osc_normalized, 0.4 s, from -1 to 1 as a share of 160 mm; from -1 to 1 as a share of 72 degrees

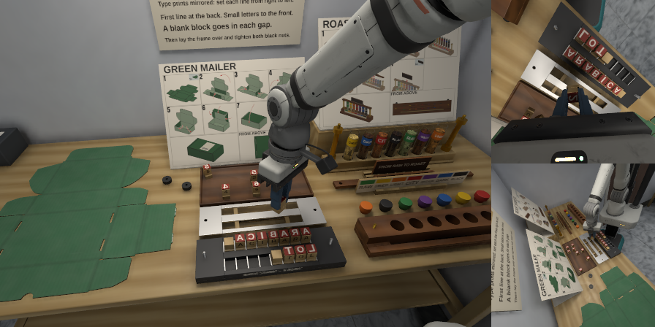R 488 -48 89, -2 6 -100, -15 99 6, 18. Base. Camera 226 261 521, 60 -49 -63, -64 -77 -1

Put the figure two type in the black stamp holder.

[-0.281, 0.466, -0.014, 0.059, -0.037, 0.526, 1.00, 0.000, 0.000, 0.000]
